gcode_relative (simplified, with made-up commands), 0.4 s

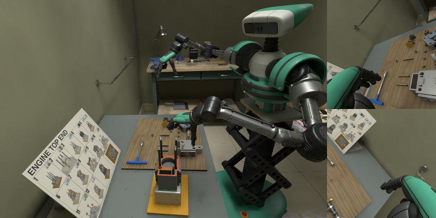R 507 -245 321, 0 1 -100, 98 17 1, 96, tips 15 -13 123, 23 104 125, 6 106 125, -10 40 66, -22 39 59. L 507 223 198, 12 -14 -98, -49 85 -18, 96, tips 15 12 123, 21 -106 124, 4 -107 125, -12 -107 122, -28 -103 103. Base. Camera 656 871 646, -10 -89 -44, -99 13 -4

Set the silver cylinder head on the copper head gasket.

T2 G91 G1 X-6.1 Y-37.2 Z-26.5 A2.9 B3.9 C-15.8 S96.0
